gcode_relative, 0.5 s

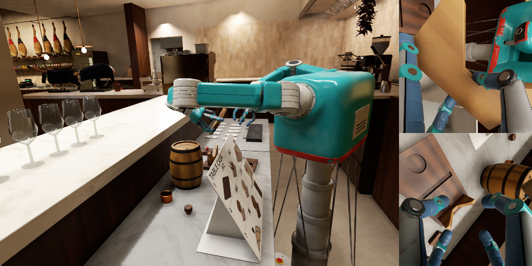R 412 8 254, 5 60 -79, 75 50 43, 60, tips 0 -37 123, 36 0 123, 0 37 123, -36 0 123. L 379 247 287, -58 -61 -55, 10 -72 69, 30, tips 0 21 121, 84 0 118, 0 -23 122, -85 0 118. Base. Camera -328 997 555, 71 -65 -28, -68 -73 -4

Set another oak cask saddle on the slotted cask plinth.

T1 G91 G1 X-5.0 Y8.4 Z-0.6 A-9.9 B-17.5 C25.7 S60.0
T2 G91 G1 X2.0 Y-108.6 Z-63.7 A-11.5 B-0.5 C-14.2 S15.5
